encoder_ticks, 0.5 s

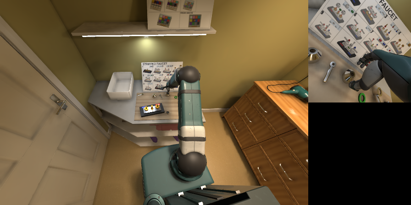R joints 13 53 88 2 0, 708 -134 78, 1 0 -100, 98 -22 1, 57, tips 15 11 124, 24 83 125, 6 83 125. Torso joints 655. Base. Head -12 52. Camera 14 157 821, 61 -13 -78, -21 -98 0
2196,2647,3047,2073,2045,57,15,11,124,24,83,125,6,83,125,655,0,0,2048,1910,2635

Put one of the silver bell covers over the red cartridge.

2194,2673,3036,2064,2046,57,15,11,124,24,83,125,6,83,125,655,0,0,2048,1910,2635
